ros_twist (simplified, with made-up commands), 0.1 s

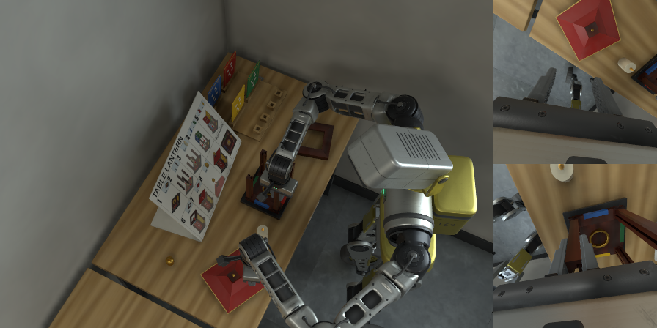R 396 -75 133, 0 0 -100, 93 -36 0, 18. L 450 220 238, 0 0 -100, 0 -100 0, 60. Base. Camera 404 699 1856, 5 -45 -89, -100 -10 -1

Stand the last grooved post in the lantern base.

right_twist: {linear: {x: 0.000, y: 0.001, z: -0.004}, angular: {x: 0.00, y: 0.00, z: 0.00}}
right_gripper: {position: 0.041}
left_twist: {linear: {x: 0.000, y: 0.000, z: 0.000}, angular: {x: 0.00, y: 0.00, z: 0.00}}
left_gripper: {position: 0.060}
cmd_vel: {linear: {x: 0.000, y: 0.000}, angular: {z: 0.00}}
